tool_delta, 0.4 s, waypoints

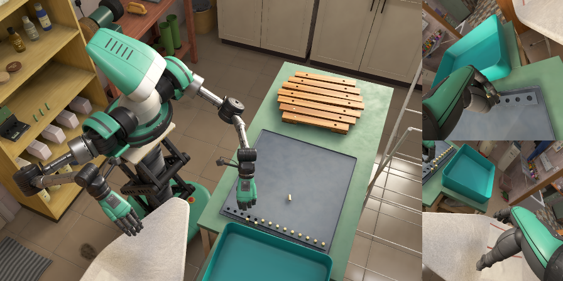R -358 1178 635, 0 100 0, 80 0 -61, 96, tips 15 -12 123, 21 106 124, 4 106 125, -12 107 122, -28 104 102. L 42 1362 779, 0 100 -1, 8 1 100, 0, tips 15 -40 123, 17 -54 124, 6 -44 72, -10 -41 64, -22 -39 58. Base. Camera 1449, -5 77 63, 100 6 0

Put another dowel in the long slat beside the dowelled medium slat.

Rt500500500i500500500m500500500r500500500l500500500 L481549499499500494500t500504502i500498502m500500502r500501502l500500502 B500500500
